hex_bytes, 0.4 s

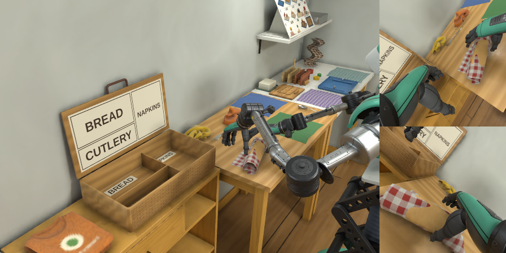R 311 855 1442, -32 94 13, -86 -35 37, 88, tips 15 -5 125, 21 98 125, 4 98 125, -13 99 122, -28 98 106. L 194 749 1250, 4 100 -8, 46 -9 -88, 85, tips 15 3 125, 21 -97 125, 4 -97 126, -13 -98 121, -27 -95 107. Base. Camera 1712, 0 46 89, 100 0 0

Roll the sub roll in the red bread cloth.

8017D18D27E68068001698008008008008008008008008008008008008008008008008008008008008001C6800800800800800800800800800800800800800800800800800800
